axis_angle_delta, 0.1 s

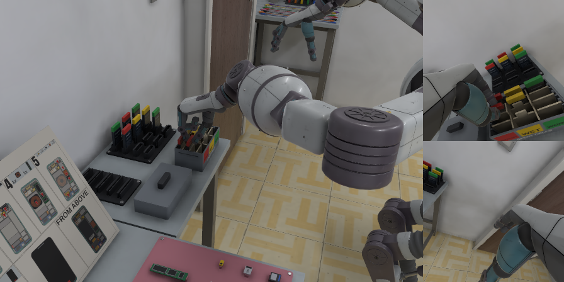R 601 -5 240, 0 0 -100, 100 0 0, 119, tips 21 -14 152, 30 130 154, 6 130 155. L 692 461 94, 14 5 -99, -90 -41 -15, 0, tips 21 -45 153, 24 -73 155, 9 -55 79. Base. Camera 84 1313 738, 45 -72 -53, -83 -55 4

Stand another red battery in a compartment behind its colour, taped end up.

right position: 0.0 0.0 0.0
left position: -0.1 0.0 0.2; thumb: 0.1 0.1 0.0; index: 0.0 -0.1 0.0; middle: 0.0 0.0 0.0
base: 0.0 0.0 0.0
